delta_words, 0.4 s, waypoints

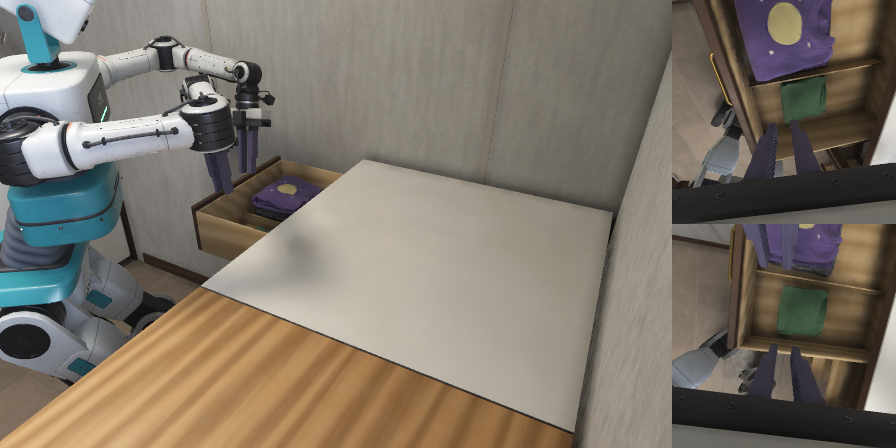R -292 574 1155, 9 99 5, 87 -6 -50, 21. L -252 582 1287, -4 94 -33, 87 -13 -47, 21. Base. Camera 1417, 0 51 86, 100 1 0

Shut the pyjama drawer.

R left 10 up 26 near 58 tipnear 1 open 29 L left 46 up 4 away 48 ccw 1 tipright 14 close 11 B500500500
